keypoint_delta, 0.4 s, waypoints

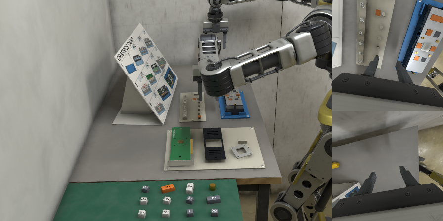R 184 602 1760, 0 100 0, 100 0 -4, 67. L 113 654 1349, 0 100 0, 100 0 -5, 48. Base. Camera 722, -3 46 89, 100 7 0

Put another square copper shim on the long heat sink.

R500500500500500500500500500 L461508454499500499499500500 B500500500
